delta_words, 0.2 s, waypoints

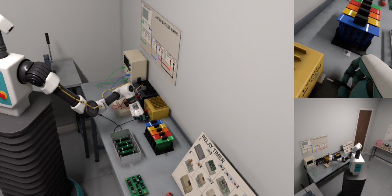R 7 1187 1431, 27 93 23, 36 12 -93, 0, tips 18 36 106, 19 58 107, 6 45 63, -10 43 56, -22 42 51. Base. Camera 1207, 2 58 81, 100 -3 0

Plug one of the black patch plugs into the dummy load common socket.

R left 11 down 13 near 12 tipnear 5 ccw 1 tipright 2 close 1t500502499i500497499m500500501r500499501l501499502 B500500500
